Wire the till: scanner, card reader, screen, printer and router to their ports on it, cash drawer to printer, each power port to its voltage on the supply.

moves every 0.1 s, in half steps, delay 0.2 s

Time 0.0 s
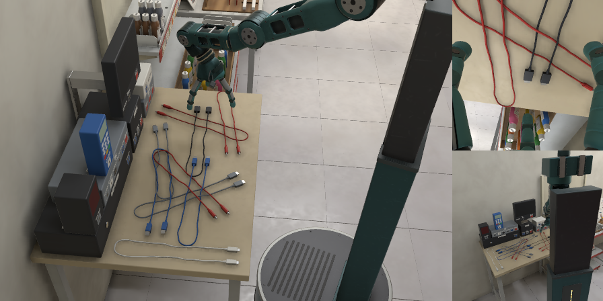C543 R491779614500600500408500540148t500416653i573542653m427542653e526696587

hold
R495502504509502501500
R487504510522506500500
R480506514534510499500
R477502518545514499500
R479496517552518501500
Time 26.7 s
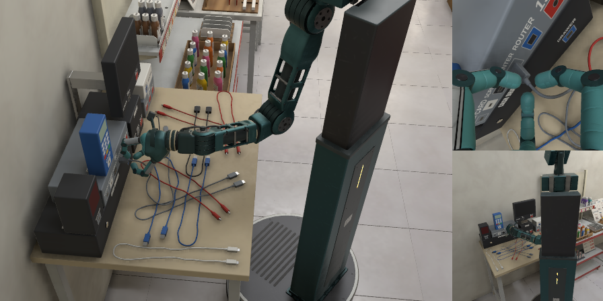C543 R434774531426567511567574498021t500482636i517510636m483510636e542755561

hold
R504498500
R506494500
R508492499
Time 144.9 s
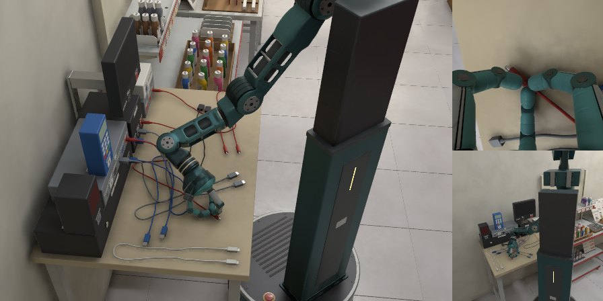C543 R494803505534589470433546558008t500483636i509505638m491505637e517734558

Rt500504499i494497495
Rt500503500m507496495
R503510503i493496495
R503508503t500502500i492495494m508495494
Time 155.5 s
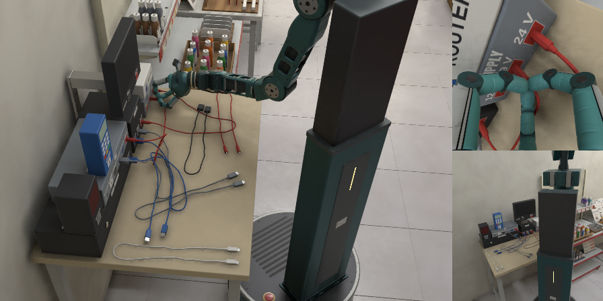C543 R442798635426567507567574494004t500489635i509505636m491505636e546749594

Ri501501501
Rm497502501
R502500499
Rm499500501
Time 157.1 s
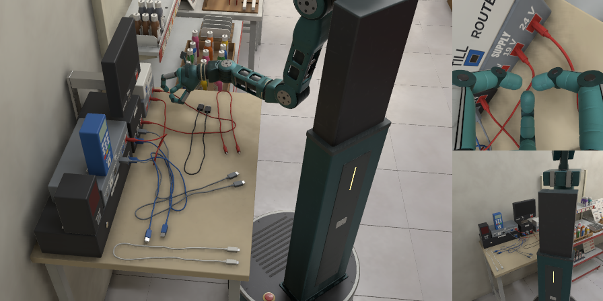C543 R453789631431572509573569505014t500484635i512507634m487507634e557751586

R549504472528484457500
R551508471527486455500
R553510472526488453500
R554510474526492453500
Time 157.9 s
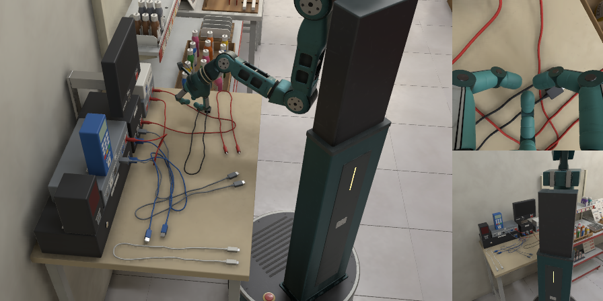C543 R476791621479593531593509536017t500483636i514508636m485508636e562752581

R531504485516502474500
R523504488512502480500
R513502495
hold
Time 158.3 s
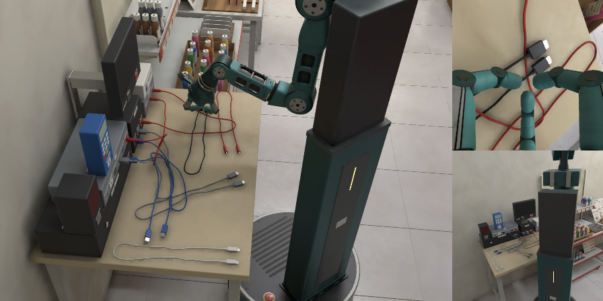C543 R485792617501590543592483534017t500483636i514508636m485508636e562752581

R500500500500500500500
hold
hold
R500500506500498506500t500496500i504502500m497502500
R502498510498498512500t500491500i509505500m492505500
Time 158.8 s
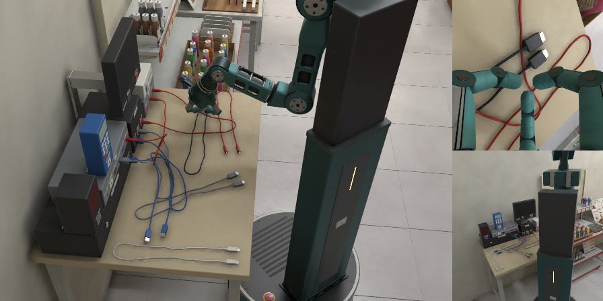C543 R487793616506589545592478533017t500483636i514508636m485508636e562752581

R503496514498498516500t500486500i513507500m487507500
R503494514498498516500t500485505i514508506m486508506
R503496514500496515500t500489506
R503496514500496515500
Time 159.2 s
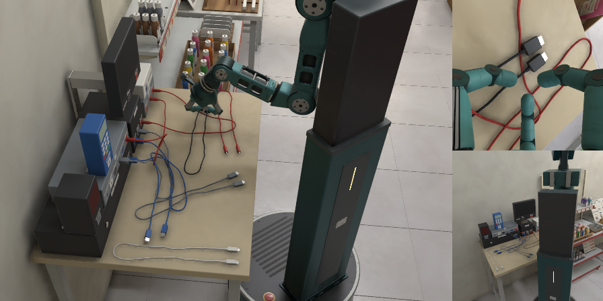C543 R487792618499590544593484534034t500474636i522512636m478512636e565752580

R503496514500498515500
R503498514500498515500
R503498514500498515500
R503496514500498517500
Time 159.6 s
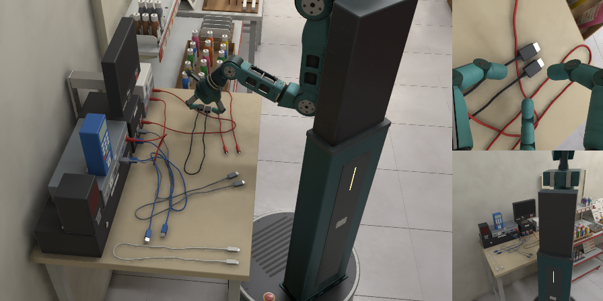C543 R487791621488589544593495536056t500463642i531518642m469518642e570752578

R501496514500498517500
R503496514500498515500
R501498508499498509500
hold
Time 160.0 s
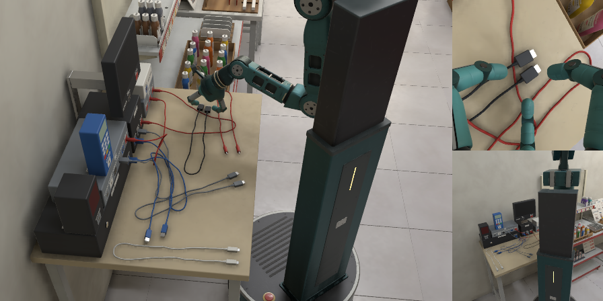C543 R487790624477587544593506537056t500463642i531518642m469518642e575751575

hold
hold
R498510501492498497500
R497518503485496495500
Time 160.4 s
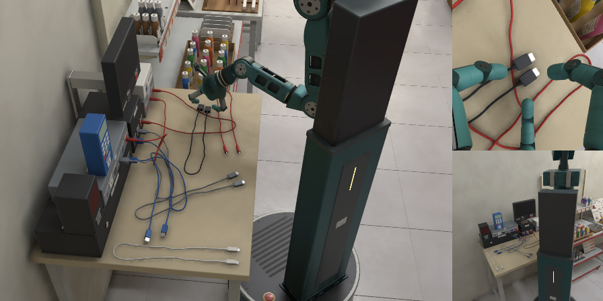C543 R487790625473586543592509538056t500463642i531518642m469518642e576751574

R495522504483496494500
R495522504483494494500
R495522504483494494500
R495520504483496494500
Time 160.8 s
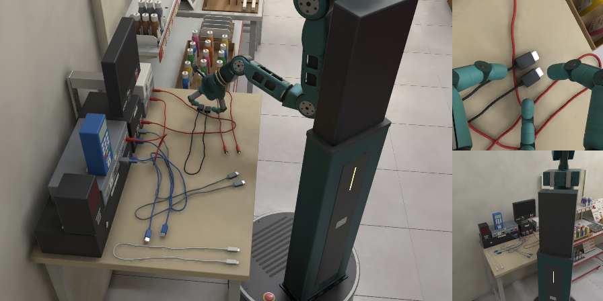C543 R487794625475591534591510540056t500463642i531518642m469518642e572751576

R496522501490498496500
R498522501
R499518498
R501510497
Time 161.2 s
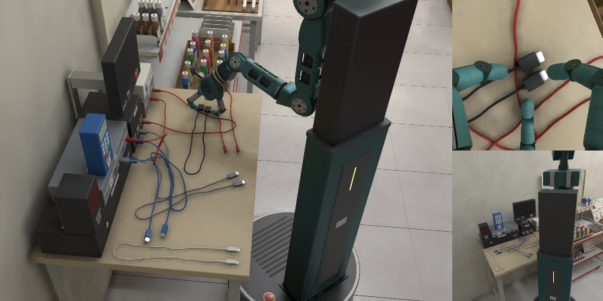C543 R486799625477594525591511541056t500463642i531518642m469518642e567752578

R501506491
R500504483m499501501
R498504473
R498504462
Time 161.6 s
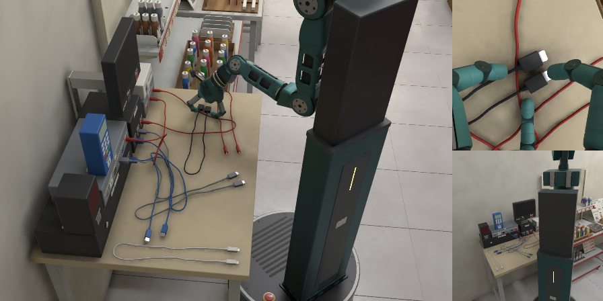C543 R486800624477594525590511541055t500463642i531518642m470518642e567752578

R497502456m497501501
R497502454
R498504453m495503501
R499504455
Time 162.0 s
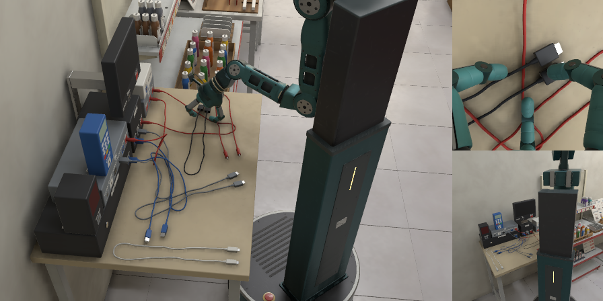C543 R485800617478594525590511541054t500463642i531518642m471517642e570752577

R501504459m493504502
R503504464m491505503
R504502477m490506503
R503500490m489506503
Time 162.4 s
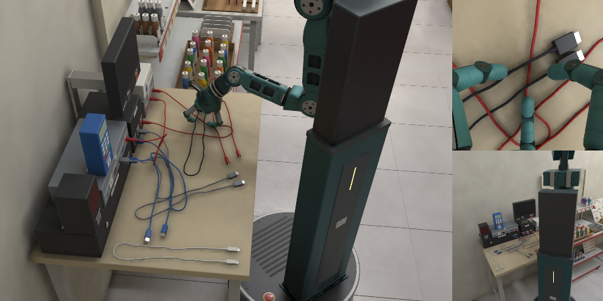C543 R484800610477594525590511541053t500463642i531518642m473516641e573751577

R503494503m489506503
R504486511t500502498i498499496m497502498
R502474521t500510494i493496495m509495494
R498468527t500512495i490494496m514492494
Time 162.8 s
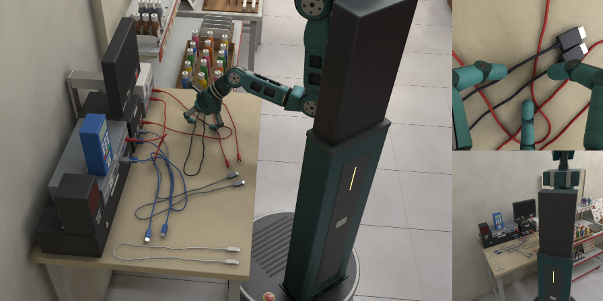C543 R484799608478594525590511541059t500463642i531518642m464521643e574751577

R497476520504502494500i491495497m512493496
R499486513510502487500t500504499i491495499m508495498
R500494506513504484500i495497499m505497499
R502496506513504484500t500501500i496497500m505497500
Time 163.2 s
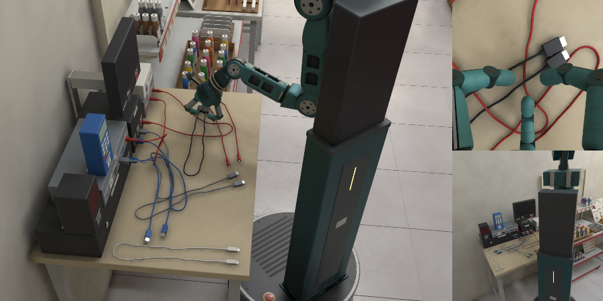C543 R484794613480594527591508541034t500475637i521512637m478513637e571751577

R504498505511504485500t500503500i496498500m504497500
R505498507511504485500t500506500m504498500
R503496507512506487500
R503496507513504484500t500505500
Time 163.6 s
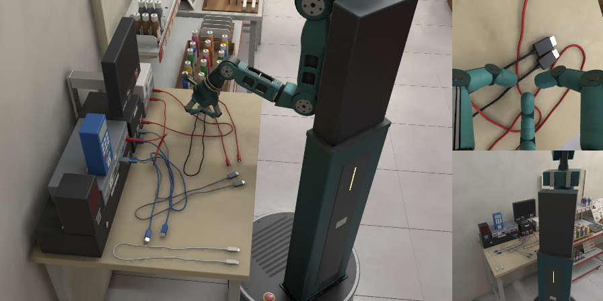C543 R485794614491593535592494538023t500477637i516509637m483510637e568752579

R504498505513504484500t500503497i494497496m506496496
R504496505512504487500t500501500i501500500m501500500
R503498503507502491500i501501501
Rt500500501
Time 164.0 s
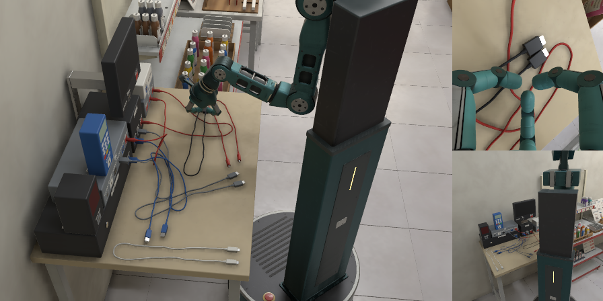C543 R486793616503590543592481534013t500483635i512507635m487507635e564752581

hold
hold
R490498502500502500500
R480498504501504502500
R472498505501506502500
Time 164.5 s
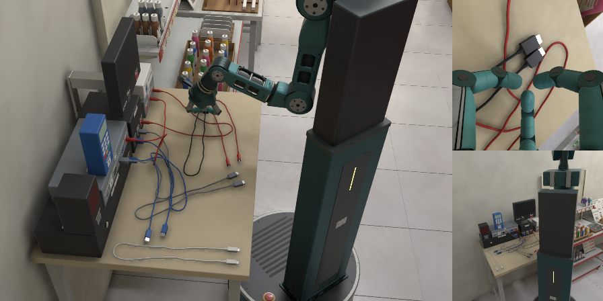C543 R487793616506589545592477533016t500483636i514508637m486508636e562752581

R471500503500508500500
R473500502
R479502502500504500500
R490502502500502500500
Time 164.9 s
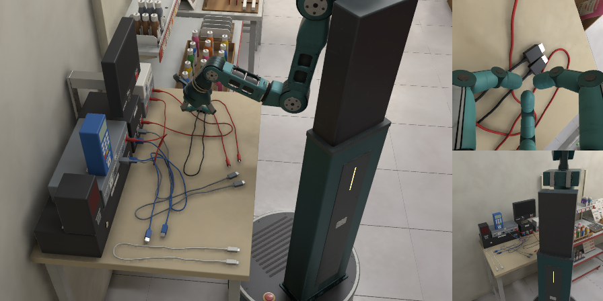C543 R482792617507589545593478529016t500483636i514508637m486508636e557751582

hold
hold
R503516518
R503532533
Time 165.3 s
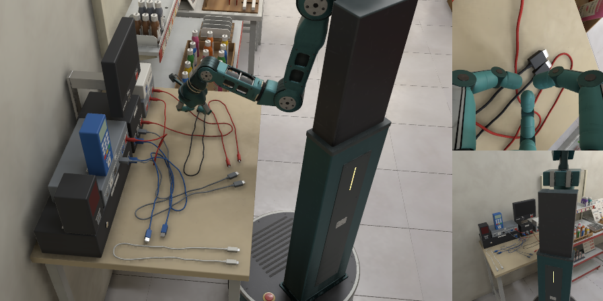C543 R479793617508589545593477528016t500483636i514508637m486508636e554751583

R503542533
R502542521
R502538510
R501532502
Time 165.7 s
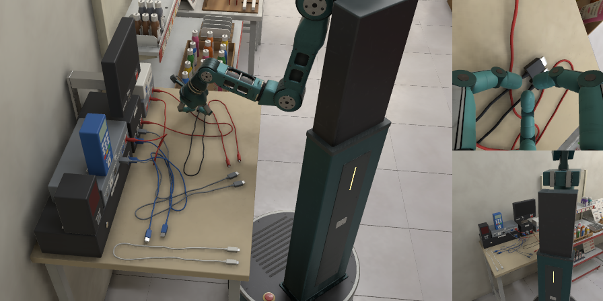C543 R479798622508589545593477528016t500483636i514508637m486508636e554751583

R500522500
R502520499
R502520499t500504501i495497500m503498501
Ri496497500
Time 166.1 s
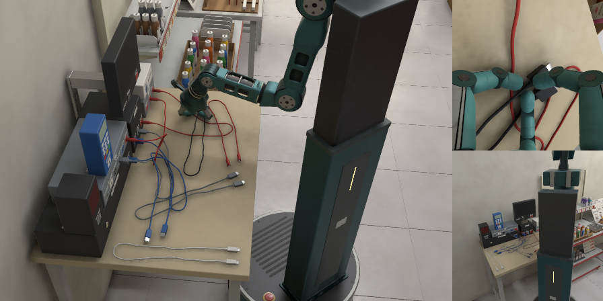C543 R479803623508589545593478528016t500484635i514508637m486508636e554751584

hold
Rt500504501i495497500m504498501
hold
Rt500504500m499500500
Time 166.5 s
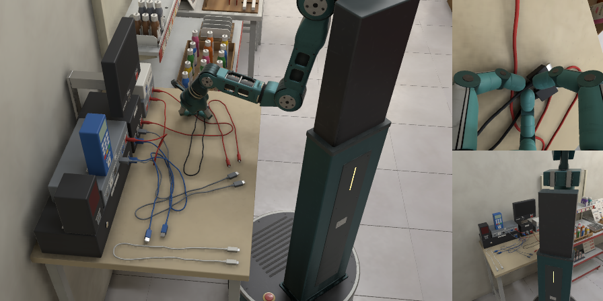C543 R479803623507589545593478528012t500488636i514508637m488507636e554751584

Rt500505500m499500500
Rt500505500
Rt500505500
Rt500504497i494497497m505497497
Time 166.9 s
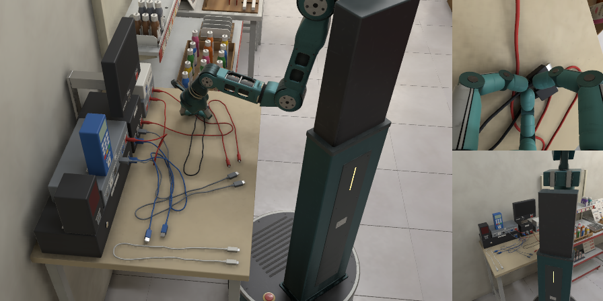C543 R479803624507589545593478528008t500492637i514508637m488507636e554751584

Rt500510490i485492489m514492489
Rt500516484i478487481m522487480
Rt500518483i480489482m523487478
R502516499t500518484i481489483m523487479
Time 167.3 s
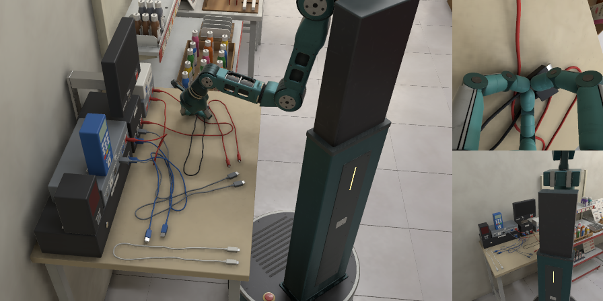C543 R479804623508589545593478528003t500494637i509505633m489506635e554751584

R502514499500502500500
R502512499
R502508499
R502504499
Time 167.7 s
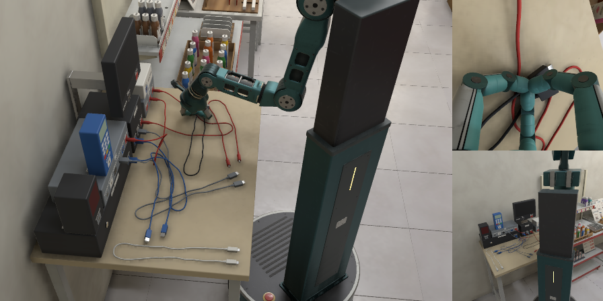C543 R479803623508589545593478528001t500494637i508505633m489506635e554751584

R502498499
R502488499
R500478500t500519483
R500466500t500518484i482490483m522487480
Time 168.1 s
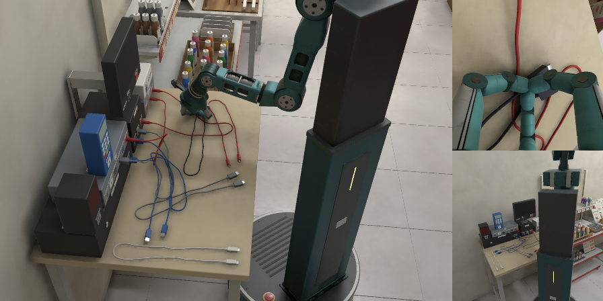C543 R480803623508589544593477528001t500494637i508504634m489506636e554751584

R500470500t500514488i486492488m518490485
R500484500
Rm518490485
hold
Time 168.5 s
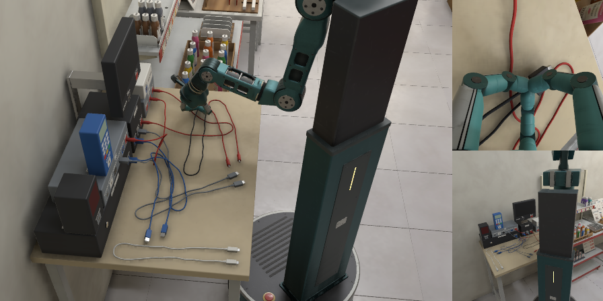C543 R480798623508589545594478528001t500494637i508504634m490506636e554751584

hold
R494488485501494502500
R487474467501488502500
R480462444501482504500
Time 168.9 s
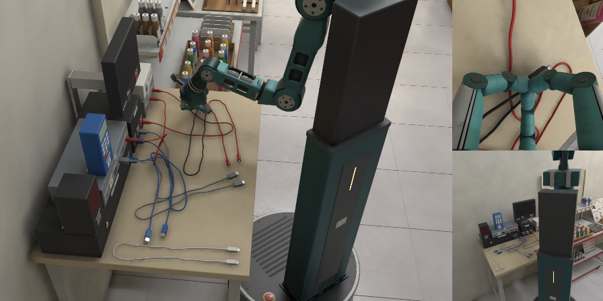C543 R479797623508589545593478528001t500494637i508504634m490506636e554751584

R473456427500476504500
R469450411500468504500
R465446398500460504500t500516487i484491486m520489483
R463444386500452504500t500515487i485492487m519489484
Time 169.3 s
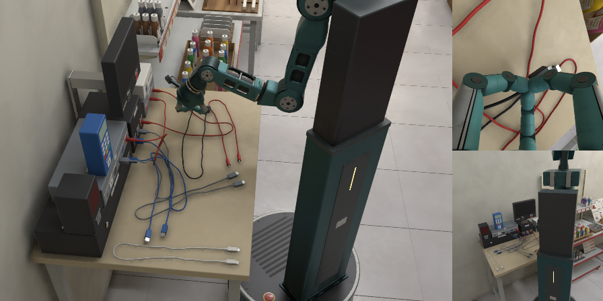C543 R475789611499589546589480541001t500494637i508504634m490506636e554751582

R461444376499446503500t500517485i483490484m521488481
R461446369501440504500t500519483i481489481m523487478
R464450366501436504500t500519482i480489480m524486477
R463454364503430503500
